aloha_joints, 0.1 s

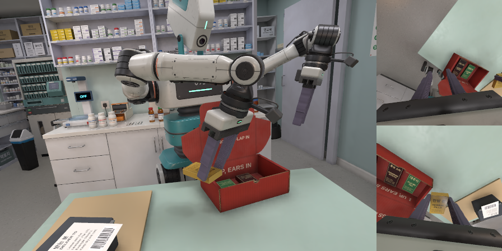R joints 106 9 -111 60 -65 105 20, 495 -126 999, -28 -25 -93, 47 -88 9, 56. L joints 130 50 -121 100 -53 84 75, 425 228 1061, -11 -20 -97, 56 -82 11, 46. Torso joints 364. Base. Camera 938 -318 1242, -92 29 -24, 32 94 -9
[2.277, 0.873, -2.120, 1.740, -0.917, 1.474, 1.301, 0.36, 1.851, 0.149, -1.929, 1.043, -1.135, 1.828, 0.352, 0.43, 0.364, 0.000, 0.000, 0.000]

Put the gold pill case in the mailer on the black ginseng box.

[2.277, 0.873, -2.120, 1.741, -0.916, 1.473, 1.301, 0.36, 1.819, 0.047, -1.897, 0.927, -1.049, 1.829, 0.605, 0.41, 0.364, 0.000, 0.000, 0.000]
